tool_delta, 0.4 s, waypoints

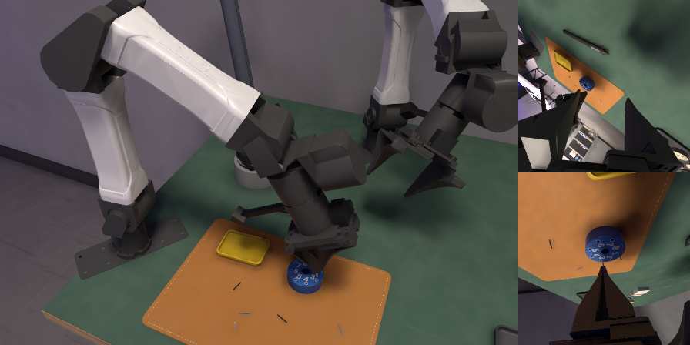R 78 517 408, 45 88 -14, 31 0 95, 1. L 216 447 535, -51 81 -28, 85 45 -26, 75. Camera 567, -1 62 78, 100 2 0

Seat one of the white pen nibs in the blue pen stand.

R498497501504500507499 L500500500500500500500
